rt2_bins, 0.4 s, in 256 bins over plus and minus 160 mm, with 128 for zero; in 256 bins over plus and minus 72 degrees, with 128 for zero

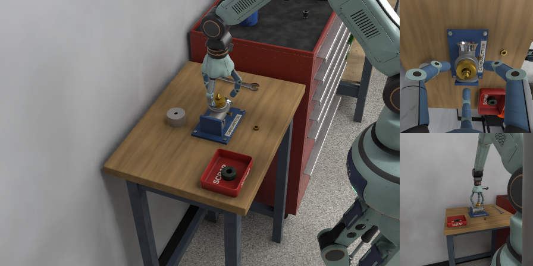R 440 -257 119, 2 -4 -100, -53 85 -4, 71, tips 0 -42 146, 38 22 146, -38 22 146. Base. Camera 538 982 1054, -2 -75 -66, -100 7 -5

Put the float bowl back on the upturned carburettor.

0 172 118 154 130 129 133 127 128 128 128 128 128 128 128 128 128 128 128 128
